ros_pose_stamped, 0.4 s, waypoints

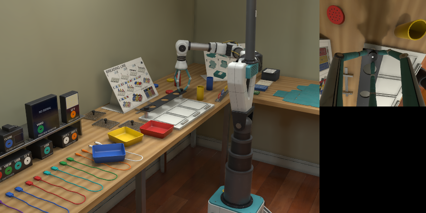R 552 -271 938, -1 0 -100, -93 36 1, 40, tips 0 -26 199, 23 13 200, -23 14 199. Base. Camera -685 2014 1794, 49 -80 -35, -85 -53 0
pose: {position: {x: 0.5525, y: -0.2713, z: 0.9377}, orientation: {x: 0.566, y: -0.825, z: -0.002, w: 0.002}}
gripper: {position: 0.0404}
thumb: {thumb_x: 0.0000, thumb_y: -0.0264, thumb_z: 0.1995}
index: {index_x: 0.0228, index_y: 0.0132, index_z: 0.1995}
middle: {middle_x: -0.0234, middle_y: 0.0136, middle_z: 0.1995}
base: {forward: 0.0000, left: 0.0000, turn_left: 0.000}

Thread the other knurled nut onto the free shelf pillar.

pose: {position: {x: 0.5527, y: -0.2712, z: 0.9383}, orientation: {x: 0.894, y: -0.449, z: -0.003, w: 0.000}}
gripper: {position: 0.0403}
thumb: {thumb_x: 0.0000, thumb_y: -0.0266, thumb_z: 0.1995}
index: {index_x: 0.0223, index_y: 0.0130, index_z: 0.1996}
middle: {middle_x: -0.0235, middle_y: 0.0137, middle_z: 0.1994}
base: {forward: 0.0000, left: -0.0001, turn_left: 0.000}
